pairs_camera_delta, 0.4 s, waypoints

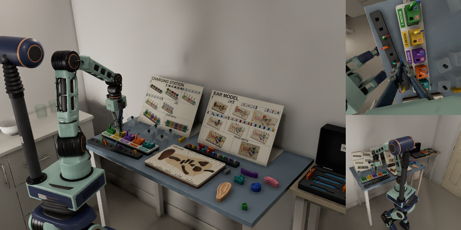R -289 74 1936, 5 92 40, 63 -34 70, 8. Base. Camera 935, -5 -92 -40

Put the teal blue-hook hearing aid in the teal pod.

position x=+73 y=+6 z=-24 rotation rx=+2.6 ry=+44.5 rz=+19.1 grip=-8
